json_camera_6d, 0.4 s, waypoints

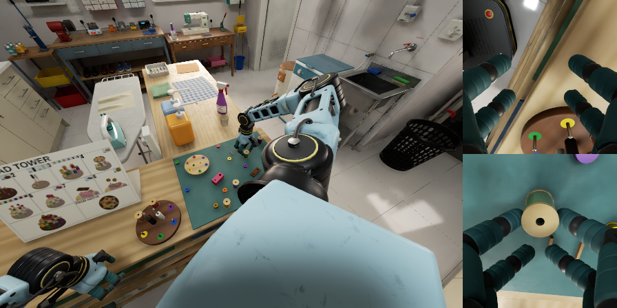R 70 -22 832, 0 63 77, -83 43 -35, 24, tips 19 -20 131, 19 20 131, -19 13 129, -19 -13 129. L -376 371 478, 0 64 77, -78 -48 40, 48, tips 19 32 131, 19 -32 131, -19 -32 131, -19 32 131. Base. Head -60 50. Camera 682, 0 -63 -77
{"right": {"position": [0.070, -0.022, 0.832], "rotation": [0.553, 0.645, -0.527, -0.833, 0.427, -0.351], "gripper": 0.024, "thumb": [0.019, -0.020, 0.131], "index": [0.019, 0.020, 0.131], "middle": [-0.019, 0.013, 0.129], "ring": [-0.019, -0.013, 0.129]}, "left": {"position": [-0.376, 0.371, 0.478], "rotation": [-0.625, 0.604, -0.495, -0.781, -0.480, 0.400], "gripper": 0.048, "thumb": [0.019, 0.032, 0.131], "index": [0.019, -0.032, 0.131], "middle": [-0.019, -0.032, 0.131], "ring": [-0.019, 0.032, 0.131]}, "base": [0.000, 0.000, 0.000], "head": [-1.041, 0.881]}

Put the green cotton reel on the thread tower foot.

{"right": {"position": [0.021, -0.002, 0.768], "rotation": [0.536, 0.653, -0.535, -0.844, 0.414, -0.340], "gripper": 0.008, "thumb": [0.019, -0.011, 0.128], "index": [0.019, 0.005, 0.126], "middle": [-0.019, 0.006, 0.126], "ring": [-0.019, -0.006, 0.126]}, "left": {"position": [-0.375, 0.371, 0.478], "rotation": [-0.625, 0.604, -0.495, -0.781, -0.481, 0.399], "gripper": 0.048, "thumb": [0.019, 0.032, 0.131], "index": [0.019, -0.032, 0.131], "middle": [-0.019, -0.032, 0.131], "ring": [-0.019, 0.032, 0.131]}, "base": [0.000, 0.000, 0.000], "head": [-1.040, 0.881]}
